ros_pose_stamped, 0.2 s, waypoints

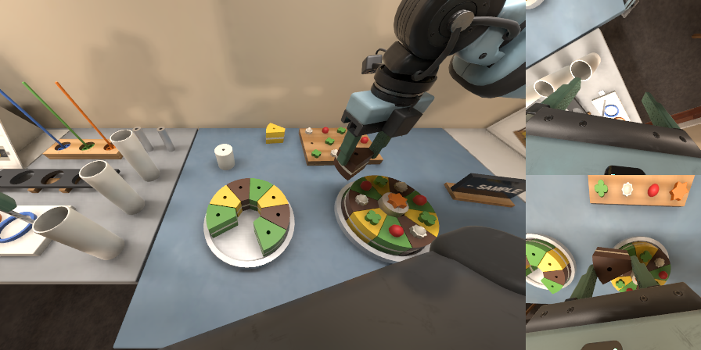R 407 -276 141, 0 0 -100, 1 -100 0, 59. L 380 308 194, -1 0 -100, -58 81 0, 110. Base. Head -16 50. Camera 214 -22 381, 62 -18 -77, -28 -96 0
right_pose: {position: {x: 0.4066, y: -0.2756, z: 0.1408}, orientation: {x: 1.000, y: 0.003, z: 0.002, w: 0.000}}
right_gripper: {position: 0.0589}
left_pose: {position: {x: 0.3797, y: 0.3081, z: 0.1943}, orientation: {x: 0.306, y: -0.952, z: 0.000, w: 0.004}}
left_gripper: {position: 0.1100}
base: {forward: 0.0000, left: 0.0000, turn_left: 0.000}
head: {pan: -0.281, tilt: 0.871}

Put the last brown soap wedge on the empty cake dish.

right_pose: {position: {x: 0.3954, y: -0.2100, z: 0.1408}, orientation: {x: 0.998, y: 0.068, z: -0.001, w: -0.005}}
right_gripper: {position: 0.0529}
left_pose: {position: {x: 0.3796, y: 0.3087, z: 0.1941}, orientation: {x: 0.306, y: -0.952, z: 0.001, w: 0.004}}
